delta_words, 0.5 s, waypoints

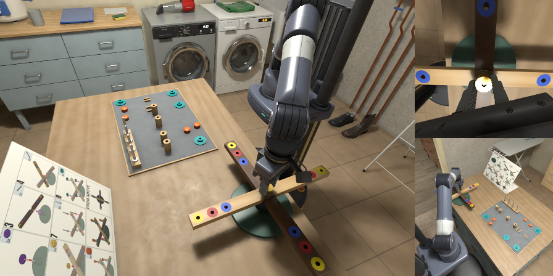R 176 523 379, 0 100 -1, -74 0 -67, 29. Base. Camera 636, 1 67 74, 100 -2 0

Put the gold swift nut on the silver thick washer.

R left 1 away 1 tipaway 1 cw 60 close 29 B500500500
